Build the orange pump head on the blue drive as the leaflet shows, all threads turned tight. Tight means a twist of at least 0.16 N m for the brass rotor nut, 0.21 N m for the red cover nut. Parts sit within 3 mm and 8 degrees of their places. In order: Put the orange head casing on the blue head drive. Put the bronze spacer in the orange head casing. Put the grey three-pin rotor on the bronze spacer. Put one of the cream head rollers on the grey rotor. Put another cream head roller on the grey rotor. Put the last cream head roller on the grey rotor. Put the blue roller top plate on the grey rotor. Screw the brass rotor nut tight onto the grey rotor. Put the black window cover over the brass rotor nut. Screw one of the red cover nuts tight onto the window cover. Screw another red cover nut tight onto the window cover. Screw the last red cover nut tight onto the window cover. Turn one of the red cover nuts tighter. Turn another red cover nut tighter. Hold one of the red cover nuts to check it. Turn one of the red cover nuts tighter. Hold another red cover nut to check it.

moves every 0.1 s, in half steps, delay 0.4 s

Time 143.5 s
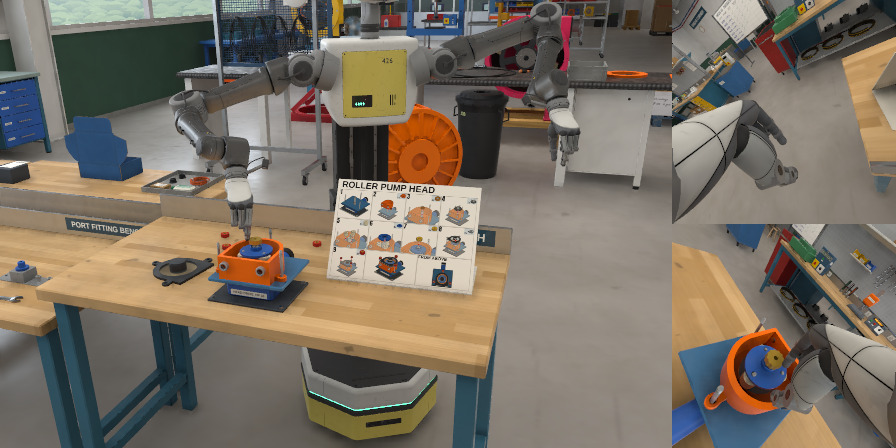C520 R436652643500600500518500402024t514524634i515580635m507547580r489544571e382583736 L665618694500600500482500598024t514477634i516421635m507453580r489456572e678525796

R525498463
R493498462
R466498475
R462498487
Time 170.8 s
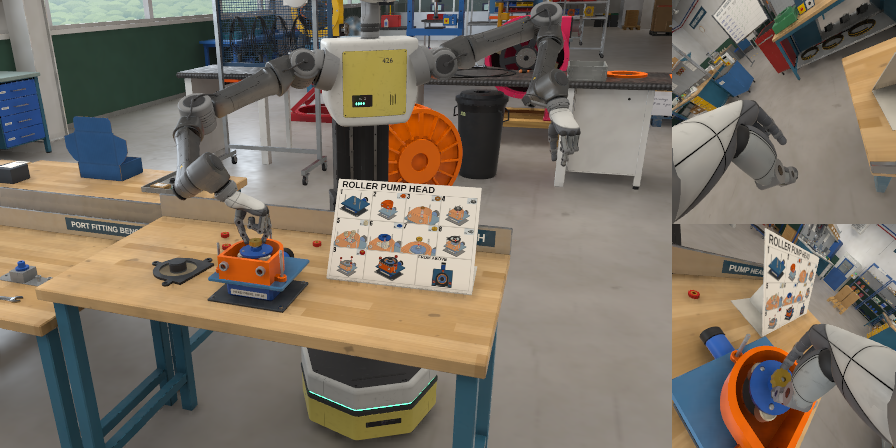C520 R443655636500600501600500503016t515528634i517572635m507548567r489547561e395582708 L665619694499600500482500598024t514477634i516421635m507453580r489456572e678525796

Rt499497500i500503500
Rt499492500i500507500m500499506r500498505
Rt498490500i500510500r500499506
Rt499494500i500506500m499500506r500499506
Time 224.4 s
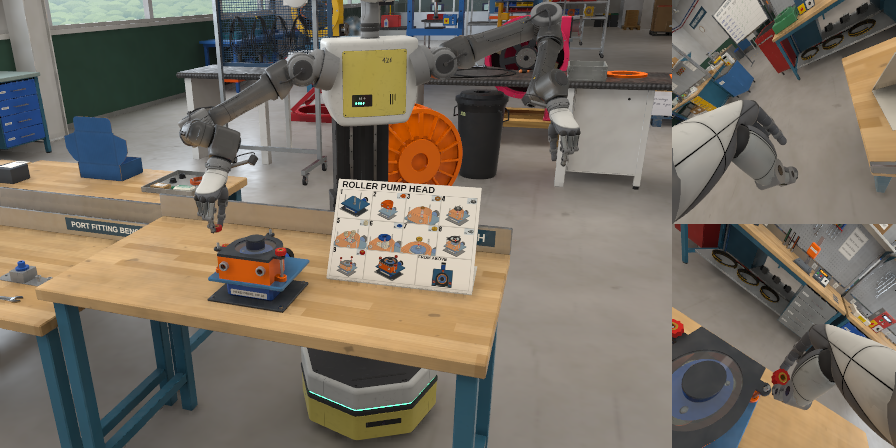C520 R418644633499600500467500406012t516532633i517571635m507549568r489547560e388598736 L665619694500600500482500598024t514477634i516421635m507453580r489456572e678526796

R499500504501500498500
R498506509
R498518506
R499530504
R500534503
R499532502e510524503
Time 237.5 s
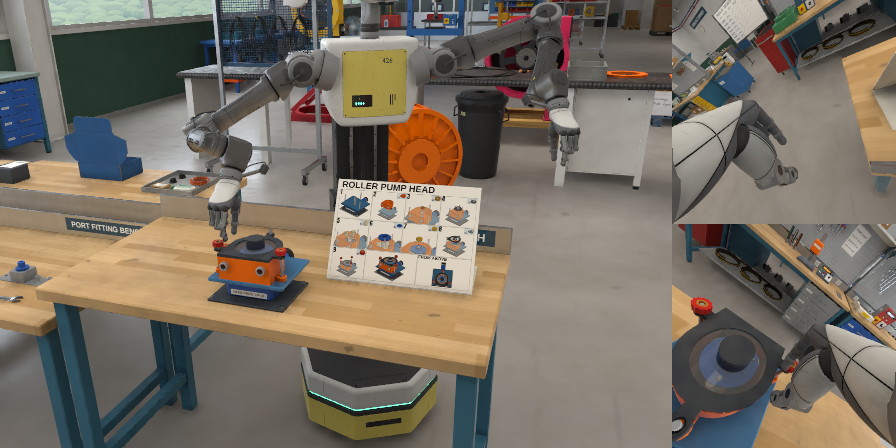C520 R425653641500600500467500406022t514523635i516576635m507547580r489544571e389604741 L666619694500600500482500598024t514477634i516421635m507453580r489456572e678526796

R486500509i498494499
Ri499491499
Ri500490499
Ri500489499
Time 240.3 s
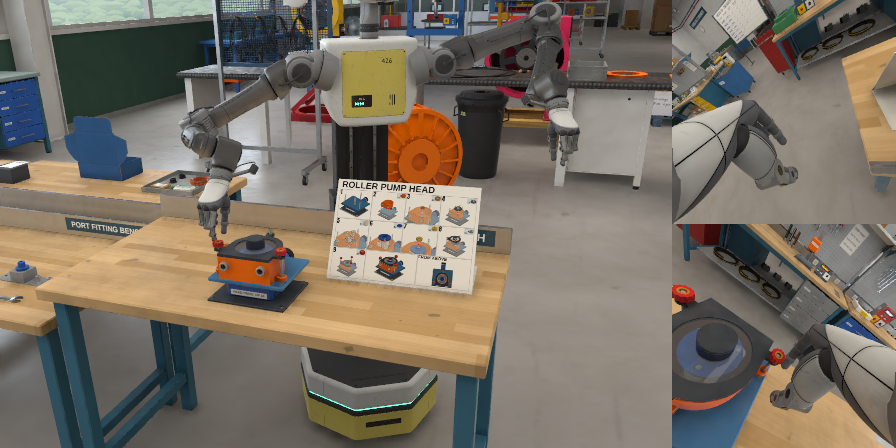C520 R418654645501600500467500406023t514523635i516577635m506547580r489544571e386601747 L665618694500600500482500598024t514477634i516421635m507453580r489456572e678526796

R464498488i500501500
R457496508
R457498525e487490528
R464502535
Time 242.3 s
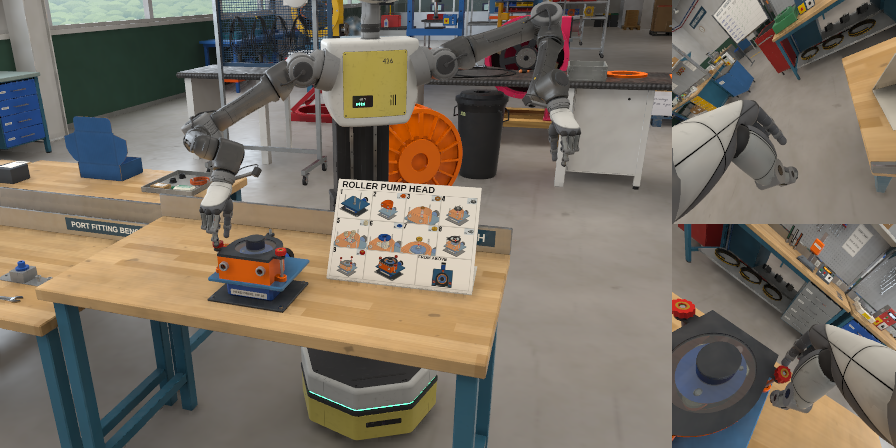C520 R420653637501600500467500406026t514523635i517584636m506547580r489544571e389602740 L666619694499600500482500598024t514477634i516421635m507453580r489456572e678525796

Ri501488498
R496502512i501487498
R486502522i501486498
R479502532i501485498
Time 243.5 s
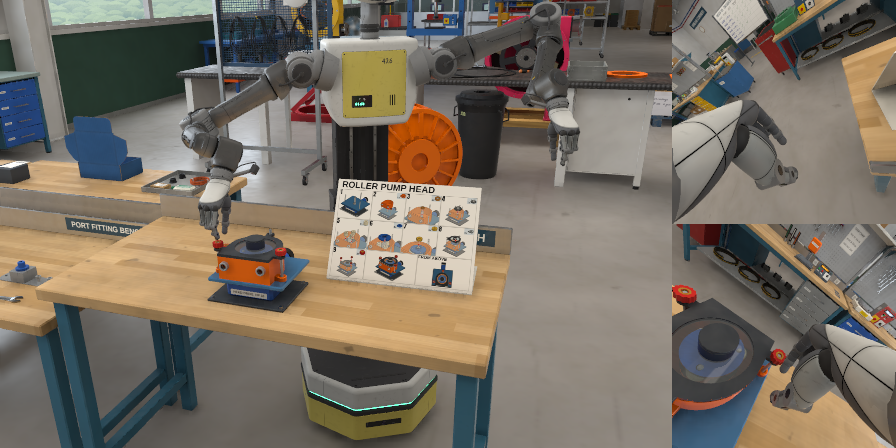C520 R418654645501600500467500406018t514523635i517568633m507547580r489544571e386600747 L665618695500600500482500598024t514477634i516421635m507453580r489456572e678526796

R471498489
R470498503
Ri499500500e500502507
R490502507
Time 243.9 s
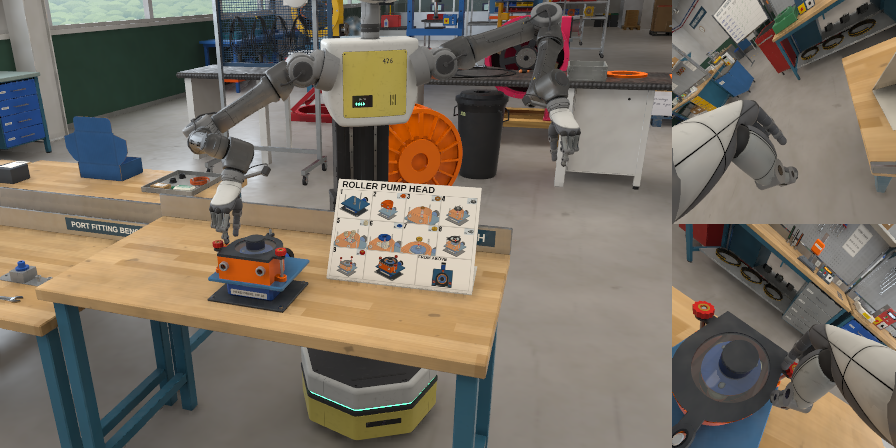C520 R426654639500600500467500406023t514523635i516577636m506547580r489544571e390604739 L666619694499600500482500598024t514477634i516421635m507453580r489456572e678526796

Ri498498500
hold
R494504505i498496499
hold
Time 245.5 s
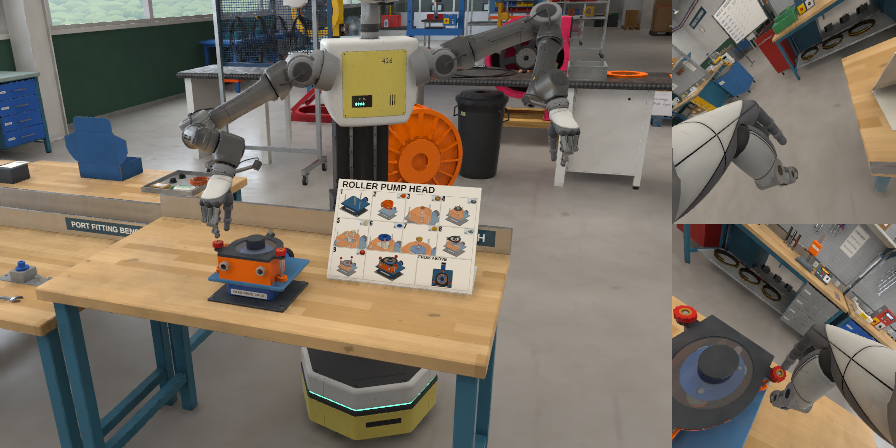C520 R420648639501600500467500406022t514523635i516576635m507547580r489544571e387599742 L665619694500600500482500598024t514477634i516421635m507453580r489456572e678525796

R484536592e496490586
R482538591e499488589
R482542591e505492591
R483542590e510492587
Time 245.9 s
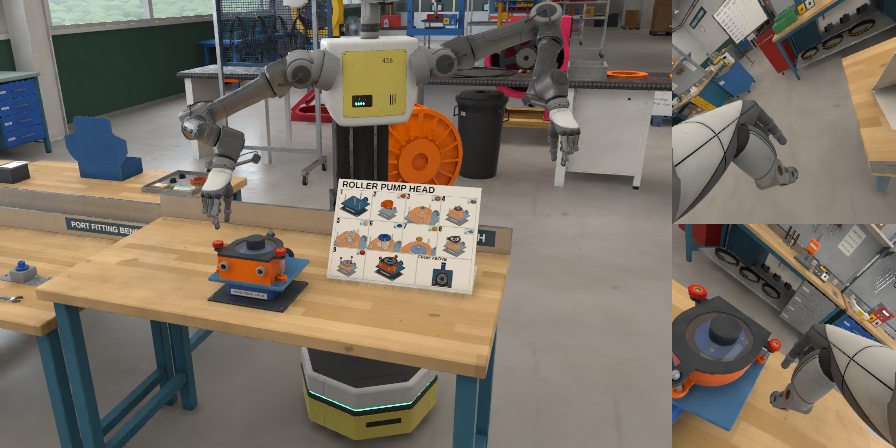C520 R417649657501600500467500406025t514522634i517579635m506547580r489544571e383596758 L665619694499600500482500598024t514477634i516421635m507453580r489456572e678526796

R483544590e514490585
R484546588e518490583
R483548587e522490581
R484550585e524490575
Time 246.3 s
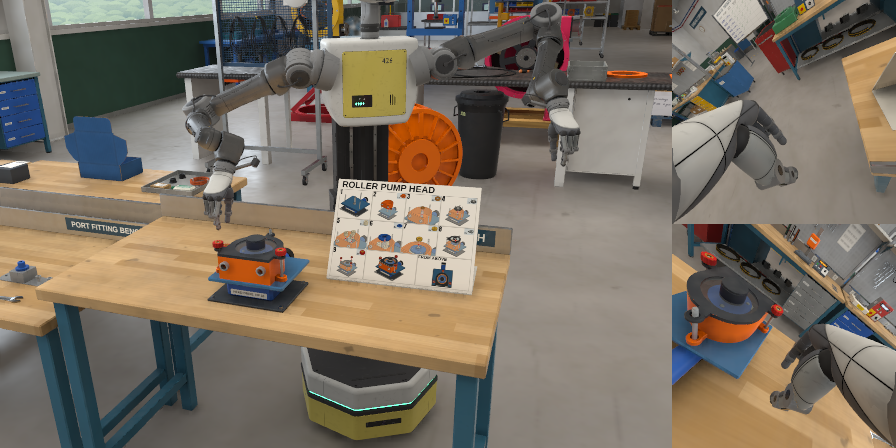C520 R413658677501600500467500406025t514522634i517579635m506547580r489544571e382593779 L665619694499600500482500598024t514477634i516421635m507453580r489456572e678526796

R485550581e526492566
R485550571
R489546554
R494542538
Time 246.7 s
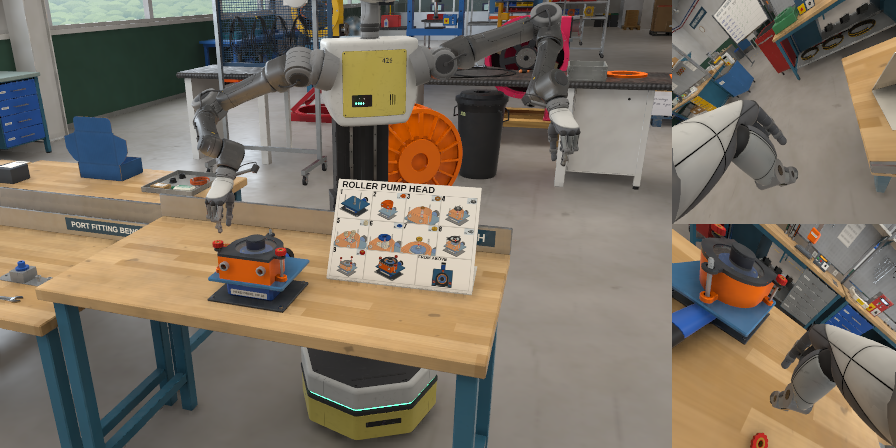C520 R410668697501600500467500406025t514522634i517579635m506547580r489544571e387591798 L665619694499600500482500598024t514477634i516421635m507453580r489456572e678526796

R495536521
R498526506
R500512500
hold
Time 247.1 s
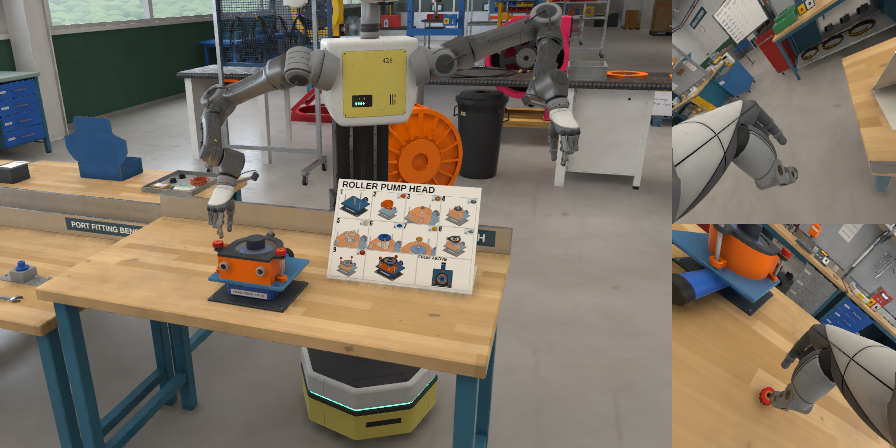C520 R407679712501600500467500406025t514522634i517579635m506547580r489544571e392590811 L665619695499600500482500598024t514477634i516421635m507453580r489456572e678526796

hold
R499512502
R500528500500500503500
R500528500
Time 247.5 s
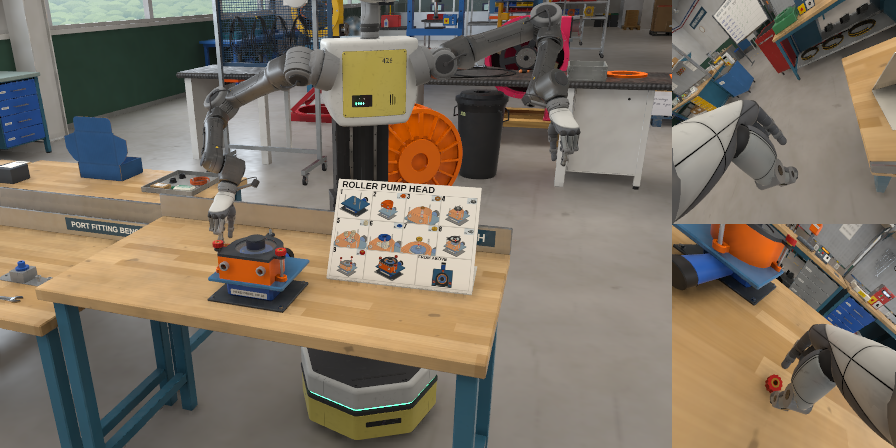C520 R407685714501600500467500406025t514522634i517579635m506547580r489544571e394592812 L665619694500600500482500598024t514477634i516421635m507453580r489456572e678526796

R500522500500500500500
R499512502
R499504502
hold
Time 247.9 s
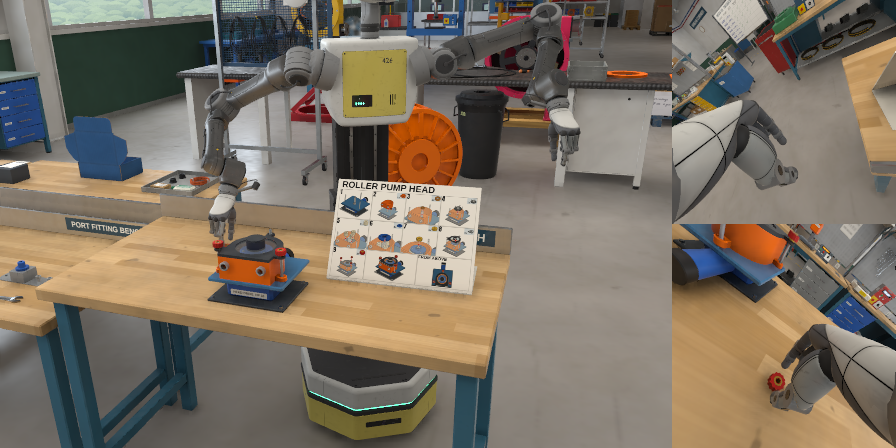C520 R407688714500600500467500406025t514522634i517579635m506547580r489544571e395595811 L665619694499600500482500598024t514477634i516421635m507453580r489456572e678526796

Rt501503500
Rt501506500i500496500
Rt502509500i500493500
Rt502510500i500490500
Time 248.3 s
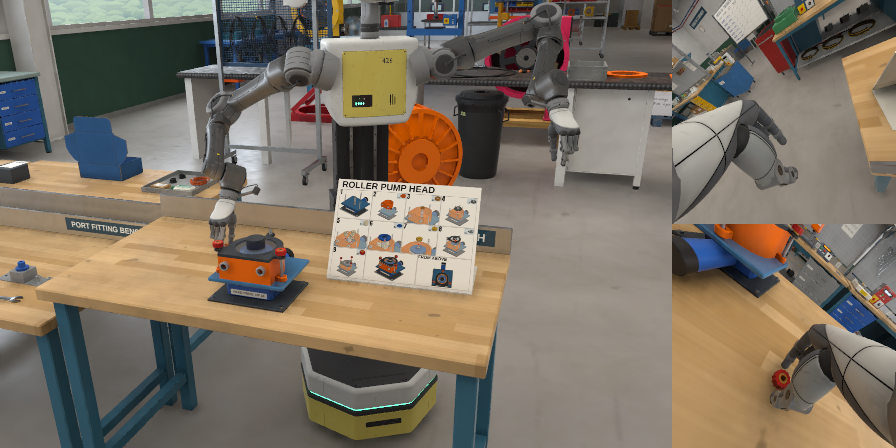C520 R407691714500600500467500406025t514522634i517579635m506547580r489544571e395597811 L665619694500600500482500598024t514477634i516421635m507453580r489456572e678526796

Rt501504500i500490500
Rt500499500i499500500
Rt500504499i500497499r500500499
Rt501511497i501493498m500500497r500500497
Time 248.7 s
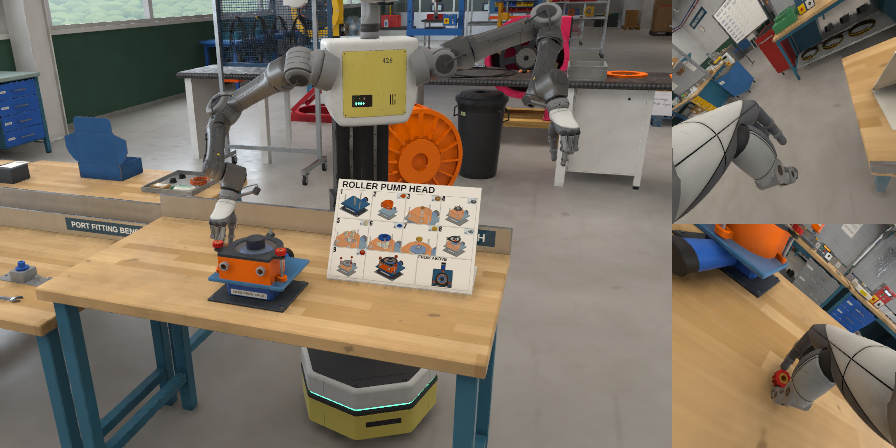C520 R407691714500600500467500406015t515529634i517574635m506547580r489544571e395597811 L665619694500600500482500598024t514477634i516421635m507453580r489456572e678526796

Rt501514496i502489497
Rt501512497m500500496r500500497
Rt501512497i502487497m500500497r500500497
Rt500512497m500500497r500500497
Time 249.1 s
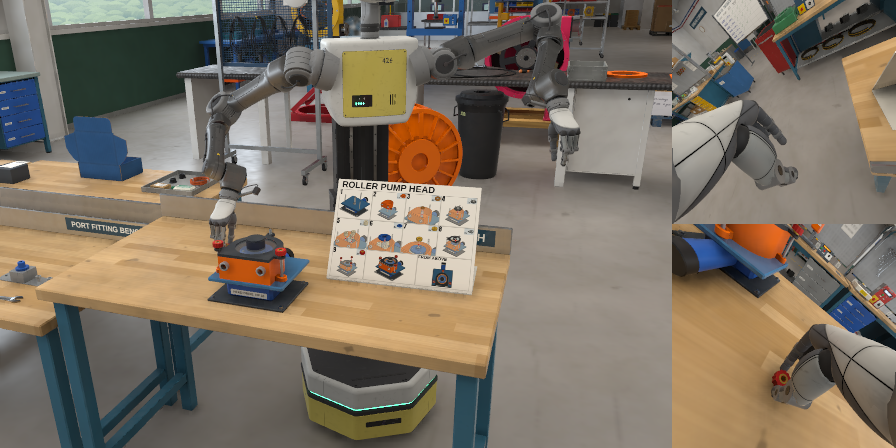C520 R407691714500600500467500406012t515531634i516572635m507547580r489544571e395597811 L665619694499600500482500598024t514477634i516421635m507453580r489456572e678526796

Rt501512497m500500497r500500497
Rt501513497m500500497r500501497
Rt501513496m500500497r500501497
Rt501513496m500500497r500501497
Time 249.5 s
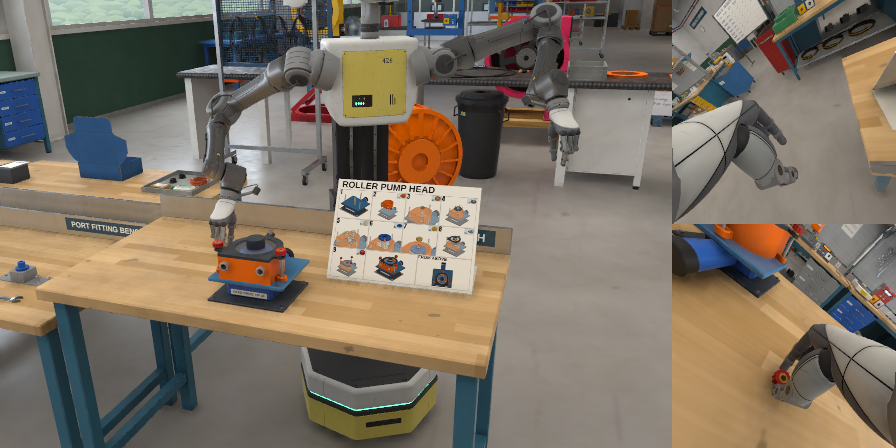C520 R407691714500600500467500406011t516532634i517571635m507547575r489544566e395597811 L665619694500600500482500598024t514477634i516421635m507453580r489456572e678526796

Rt501513496m500500497r500501498
Rt501512497i501487496m500501498
R497500500t501512497m500501498r500502499
Rt501512497m500501499
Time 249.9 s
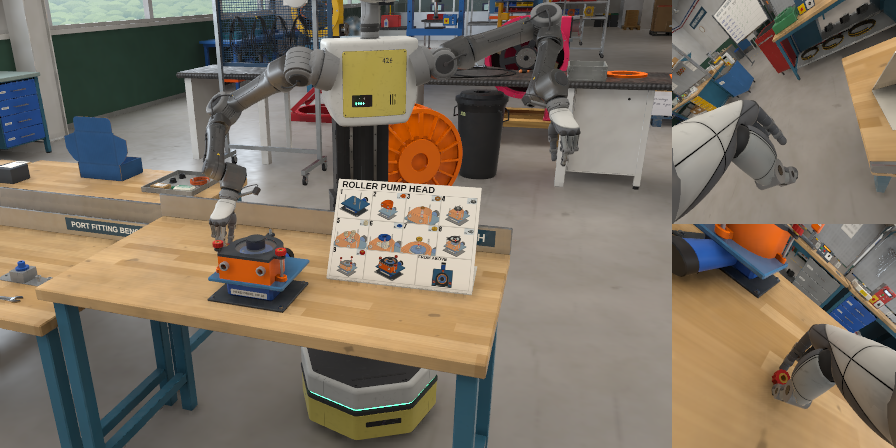C520 R407691714500600500467500406010t516532634i517571636m507547571r489545563e395597811 L665619694500600500482500598024t514477634i516421635m507453580r489456572e678526796

Rt501513497
Rt501513497i502488497
Rt501513497
R500490500t501513497
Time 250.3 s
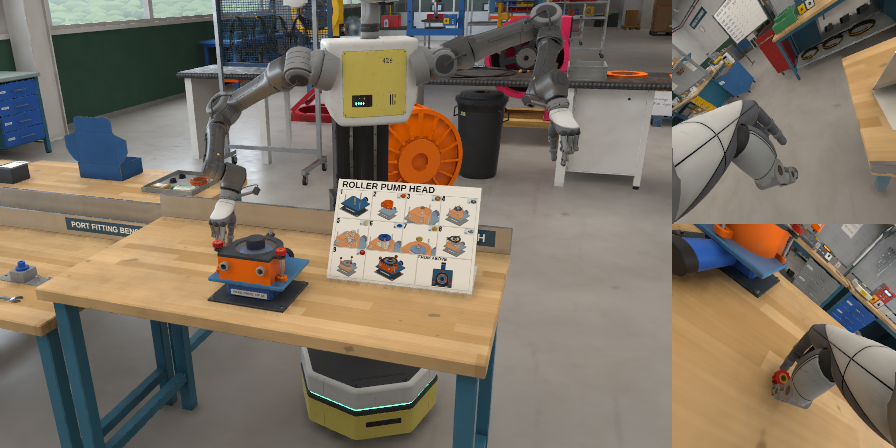C520 R407691714500600500467500406011t515532634i516571635m507548568r489546561e395597811 L665619694499600500482500598024t514477634i516421635m507453580r489456572e678526796

R501474498500498500500t501513496
R509458492500494500500t501513496
R518446479500490500500t501513496
R530438463500486500500t501512497e473476470
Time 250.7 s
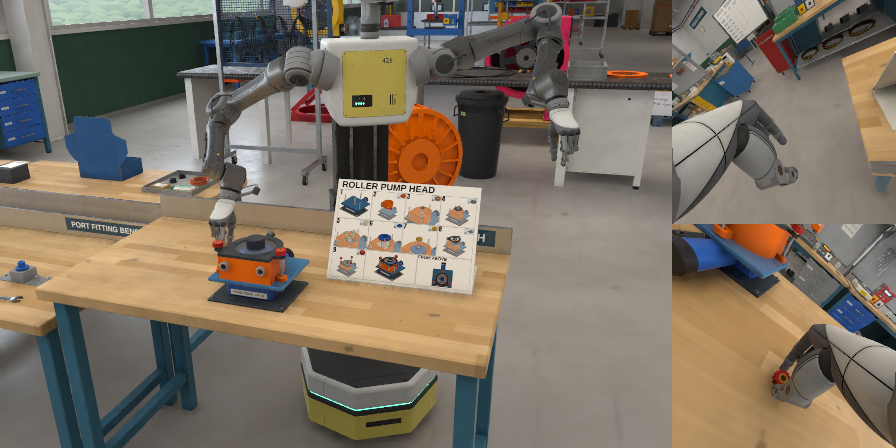C520 R407691714500600500467500406011t515532634i517571635m507548568r489547560e395597811 L665619694500600500482500598024t514477634i516421635m507453580r489456572e678526796

R541434448500484500500t501512497
R548434439500484500500t501512497
R550434435500482500500t501513497
R552436434501482498500t501513497
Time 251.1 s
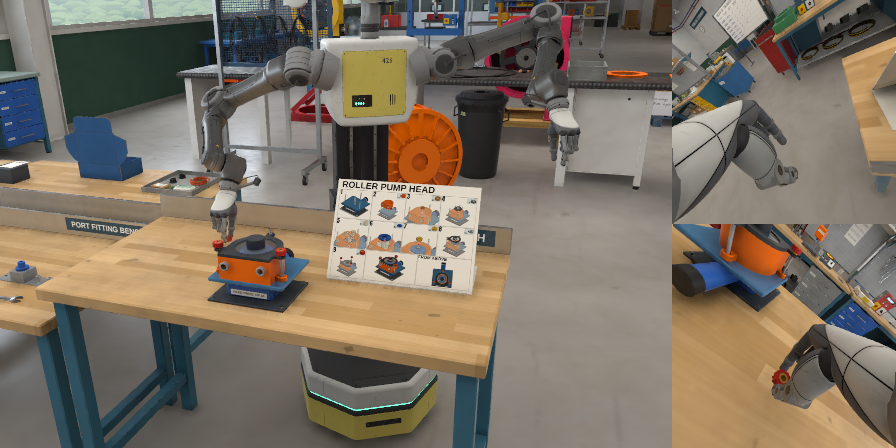C520 R410681710499600500472500404011t516532634i517571636m507548568r489547560e392591809 L665619695500600500482500598024t514477634i516421635m507453580r489456572e678526796

R553438432500482497500t501513496
R556440432498482499500t501513496
R557442433500482500500t501512496e486502408
R556446432500482500500t501512497
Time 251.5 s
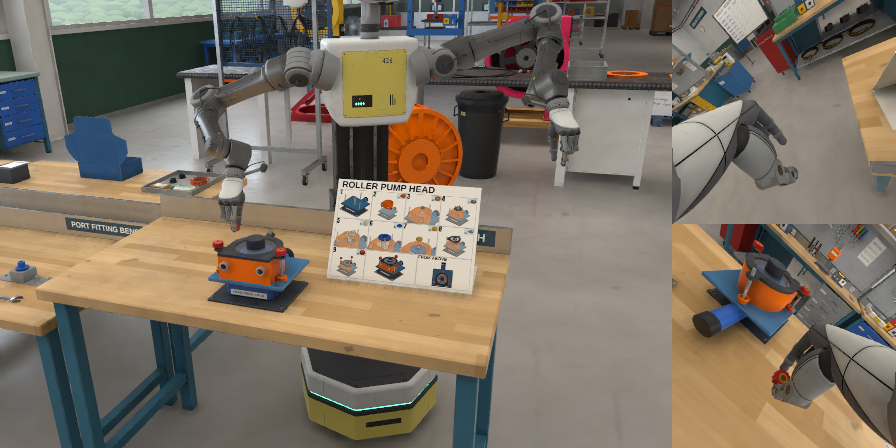C520 R420667696499600500485500401011t516532634i517571635m507548568r489547560e385588796 L665619694500600500482500598024t514477634i516421635m507453580r489456572e678526796

R557446430498482499500t501512497
R555448429500482497500t501512497
R554452431501482498500t501513497e508504402
R552462437500484500500t501513497e514516414
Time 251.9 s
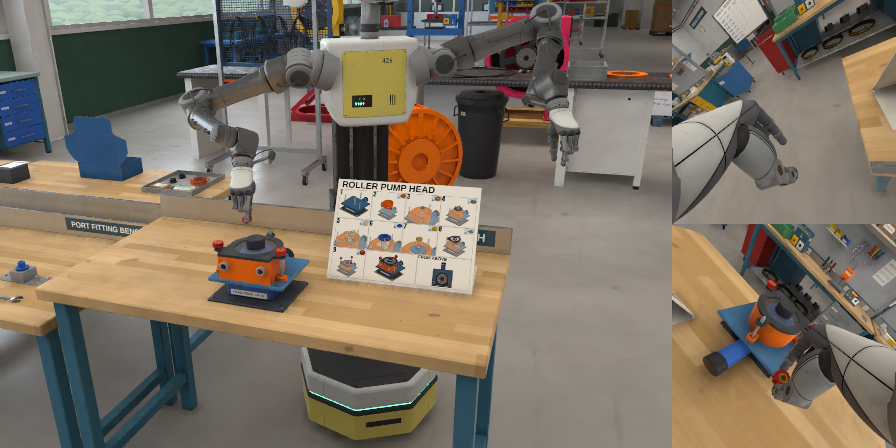C520 R433654681499600500498500400011t516532634i517571636m507548568r489547560e380587776 L665619694500600500482500598024t514477634i516421635m507453580r489456572e678526796

R545474446498486499500t501512497e518518429
R533490462498490499500t501512496e516520452
R517508480498494499500t501512496
R506514495t501512496
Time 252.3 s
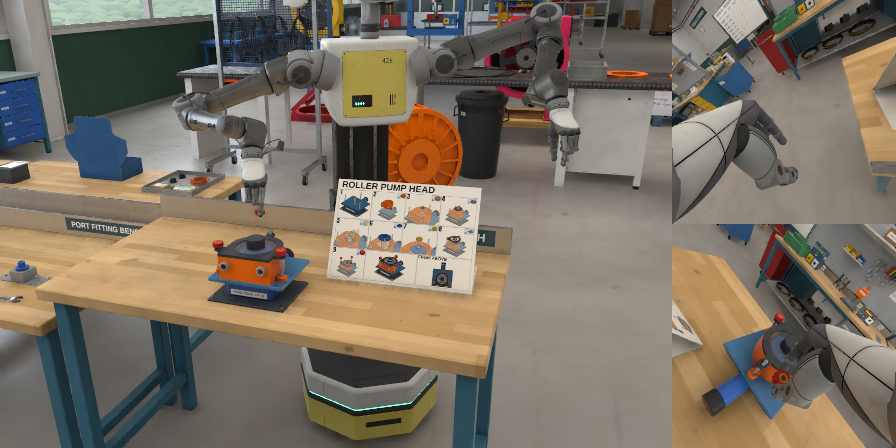C520 R445643665499600501512501401011t516532634i517571636m507548568r489547560e380587754 L665619694500600500482500598024t514477634i516421635m507453580r489456572e678526796

Rt500512497
Rt500512497
Rt500512497
Rt501512497
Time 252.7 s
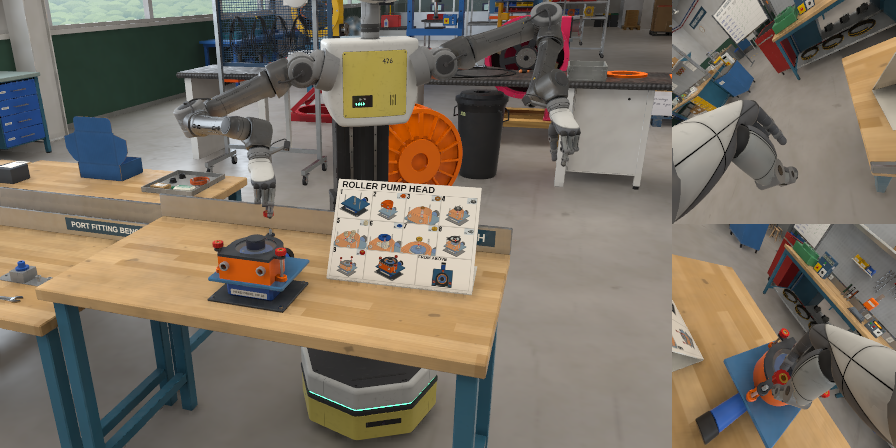C520 R451643657499600500519501402011t516532634i517571636m507548568r489547560e383591742 L665619694500600500482500598024t514477634i516421635m507453580r489456572e678525796

Rt501512497
Rt501512497
R498500503t501512497
R499504504t501512497
R499512504t501512497
R499524504t501512497
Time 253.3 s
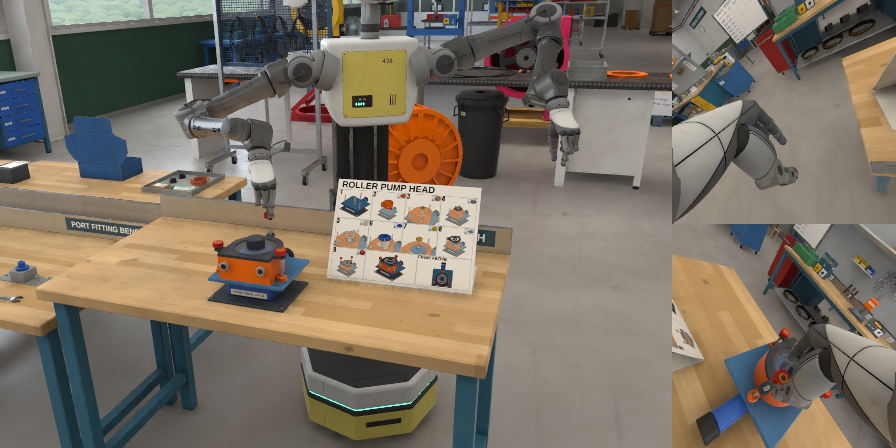C520 R451643657500600500519500402011t516532634i517571635m507548568r489547560e383592743 L665619694499600500482500598024t514477634i516421635m507453580r489456572e678526796

R500532503t501512497
R500534503t501512497
R499528502t501512497
R499520502t501512497
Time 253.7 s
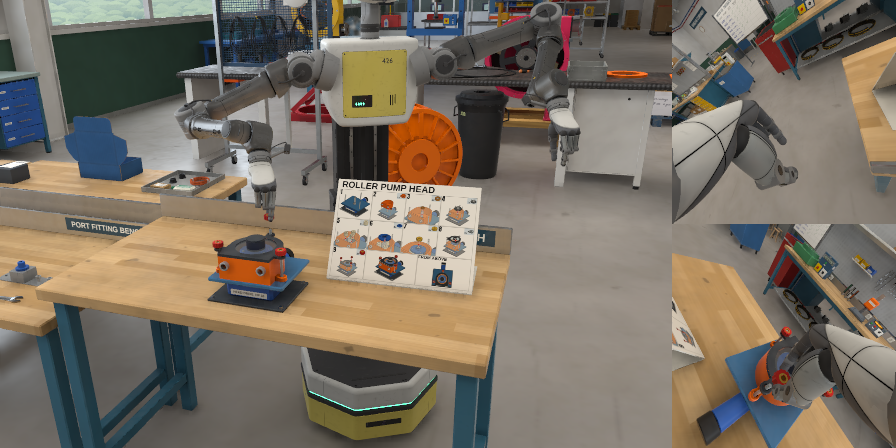C520 R451646657500600500519500402011t516532634i517571635m507548568r489547560e384593743 L665619694500600500482500598024t514477634i516421635m507453580r489456572e678526796

R500514503t501512497
R499508502t501512497
R499504502t501512497
Rt501513497
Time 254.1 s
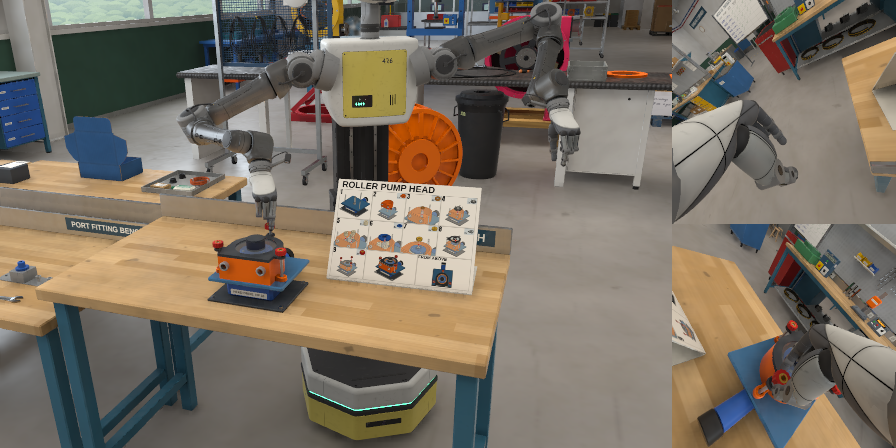C520 R451653658500600500519500402011t516532634i517571635m507548568r489547560e385596744 L665619694500600500482500598024t514477634i516421635m507453580r489456572e678526796

Rt501513497
Rt501512497
Rt501512497
Rt501513497
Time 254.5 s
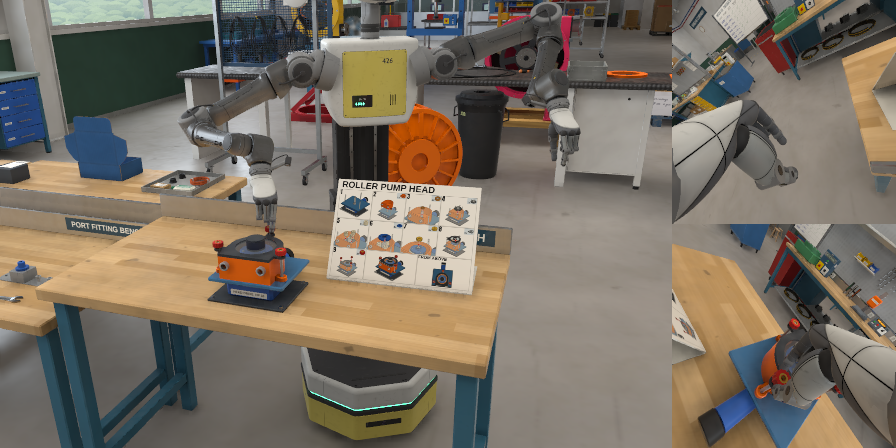C520 R451654658500600500519500402011t515532634i517571635m507548568r489547560e385597745 L666619694499600500482500598024t514477634i516421635m507453580r489456572e678526796

Rt501513497
R499498502t501513497
Rt501512496
R499500502t501512496
Rt501513496
Rt501508498i501492498
Rt500501500i500499500
Rt500499500i500501500
hold
Rt500499500i500501500
Rt500499500i500501500
Rt499496500i500504500
Rt499494500i500506500m500499505r500498504
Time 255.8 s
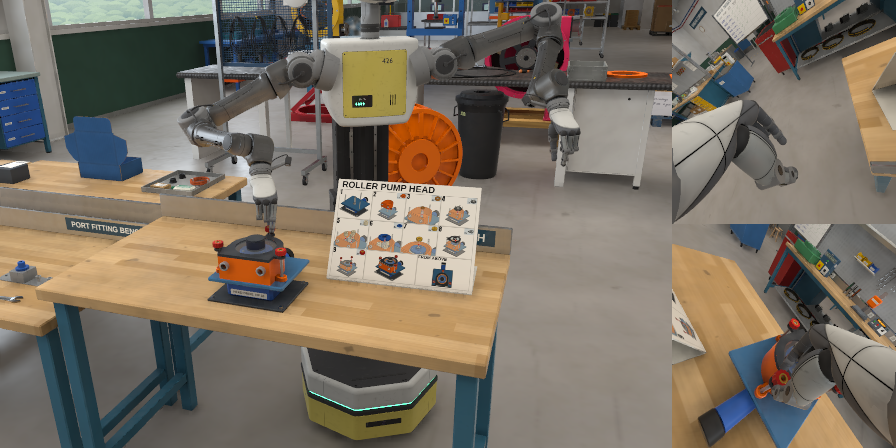C520 R451654658500600500519500402014t515530634i517572636m507548568r489547560e385597744 L665619694499600500482500598024t514477634i516421635m507453580r489456572e678526796

Ri500504500m500499506r500499505
Rm500500506r500499506
Rm500500507r500499506
hold
R491496508m500500502r500498504
R469490525m500500502r500499502
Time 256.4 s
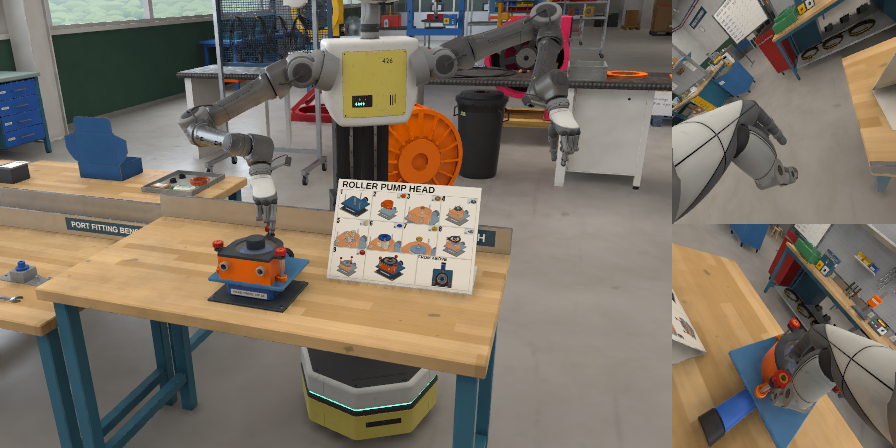C520 R451654658500600500519500402022t514524634i517578636m507547572r489545564e385597744 L665619694500600500482500598024t514477634i516421635m507453580r489456572e678526796

R457488538
R469492542
R490496540i500494499
R515500536i500493499
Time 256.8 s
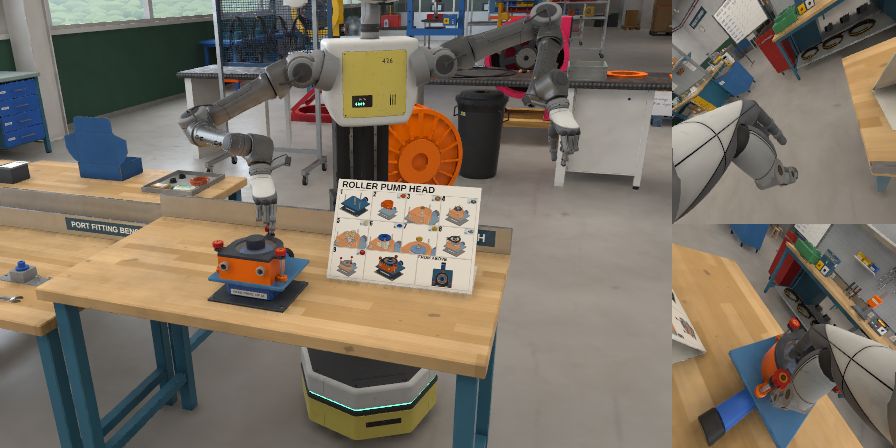C520 R451654658500600500519500402023t514524634i517578636m507547578r489544570e385597745 L665619694499600500482500598024t514477634i516421635m507453580r489456572e678526796

R537500527i500495499e509526502
R551500508e519544482
R550500487i501500500
R527500470i500502501
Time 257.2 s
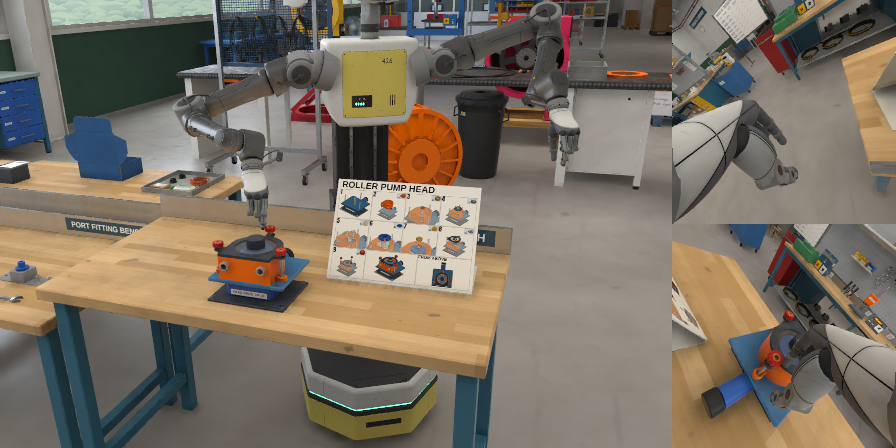C520 R444652666500600500518500402024t514524634i516581636m507547580r489543571e380589753 L665618694500600500482500598024t514477634i516421635m507453580r489456572e678525796

R499500464
R473498475
R457498491
R450500503i499499499
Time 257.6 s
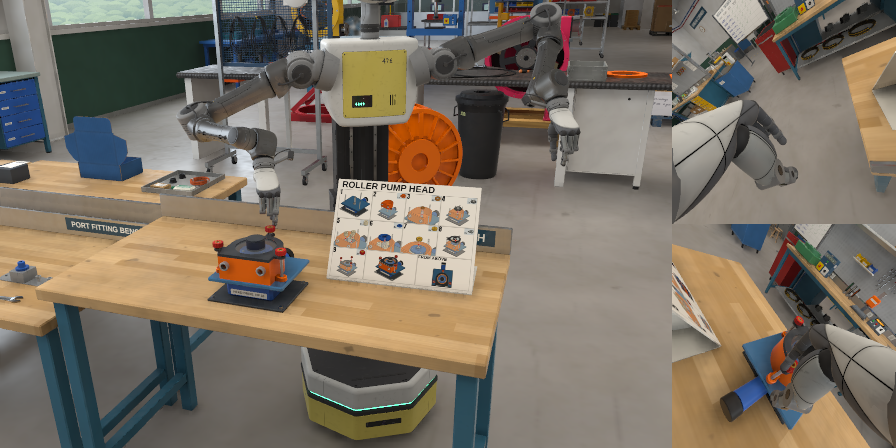C520 R454652667499600500518500402022t514523634i516576635m507547580r489543571e384596750 L666619694499600500482500598024t514477634i516421635m507453580r489456572e678526796

R456502515i499494499e486478529
R470504527i500492499
R488504536i500492499
R513502537i500493499
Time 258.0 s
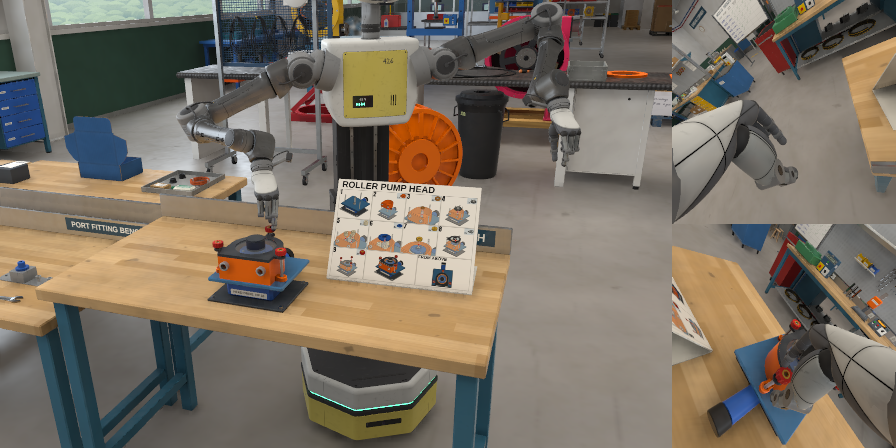C520 R451652661500600500519500402025t514524634i517583636m507547580r489543571e383594747 L666619694499600500482500598024t514477634i516421635m507453580r489456572e678525796

R535498526
R550498507i500501500
R548498486i500503501
R524500471e519532464
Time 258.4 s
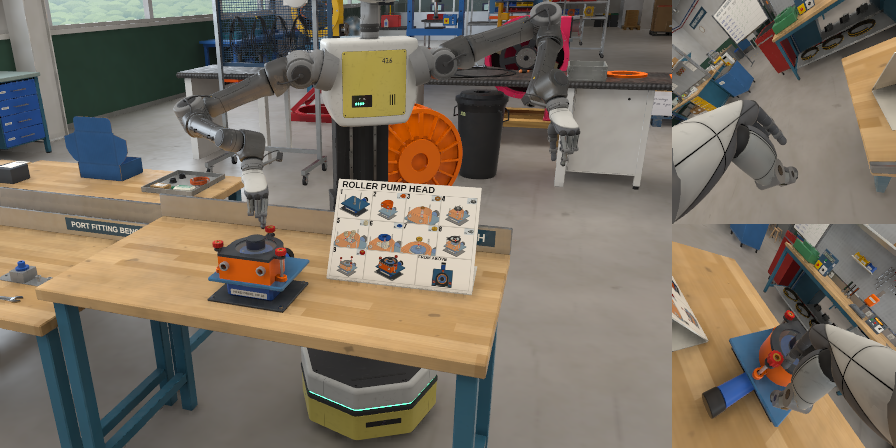C520 R445653666500600500518500402023t514523634i516578635m507547580r489543571e381590754 L665619694500600500482500598024t514477634i516421635m507453580r489456572e678526796

R498500466
R473498475
R457498491
R450500503
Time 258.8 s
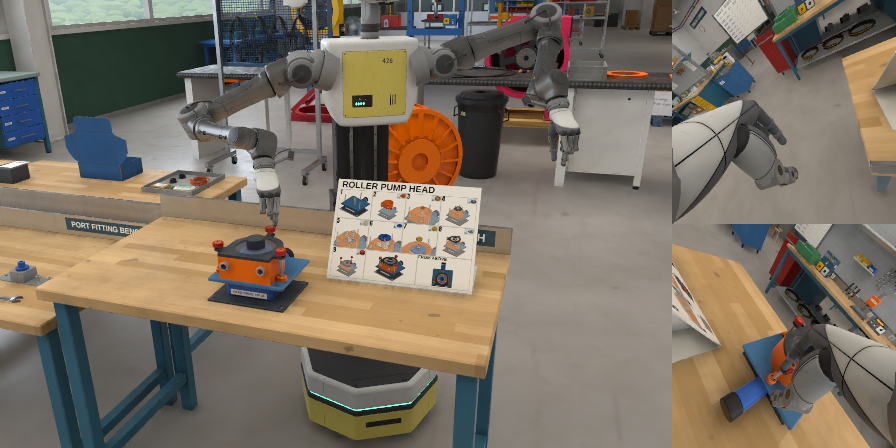C520 R454652667500600500518500402022t514523634i516577635m507547580r489543571e384596750 L666619694499600500482500598024t514477634i516421635m507453580r489456572e678526796

R455504514
R470506527i500492499
R487504535i501492499e494494528
R514502535i501493499
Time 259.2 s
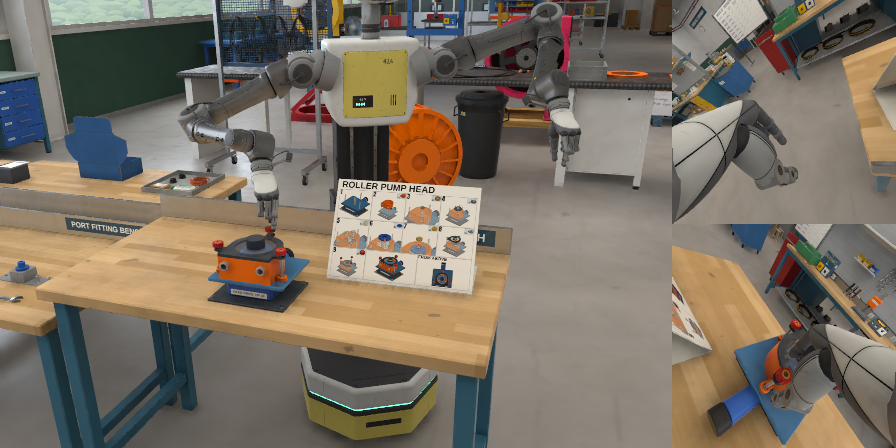C520 R451652661500600500519500402025t514524634i517583636m507547580r489543571e383595747 L666619694499600500482500598024t514477634i516421635m507453580r489456572e678525796

R535498526
R551498508i500500501
R548498489i500502501
R524500471i500503500
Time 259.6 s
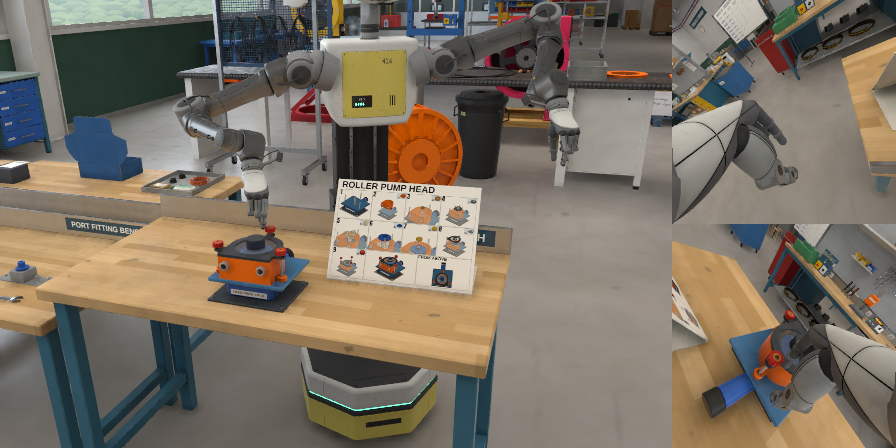C520 R445653666500600500519500402023t514523634i516578635m507547580r489543571e381590754 L665619694500600500482500598024t514477634i516421635m507453580r489456572e678526796

R498500466i500502500
R473498475
R464498488e493486510
R472500497i498500500e494494511
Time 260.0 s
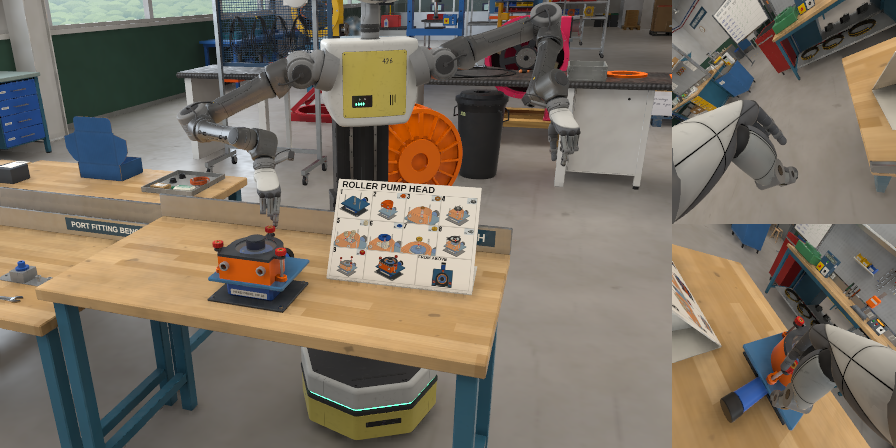C520 R454653667499600500518500402022t514523634i516576636m507547580r489543571e384596750 L666619694499600500482500598024t514477634i516421635m507453580r489456572e678526796

Ri498496499
R492504504i499494499
hold
Ri500492499
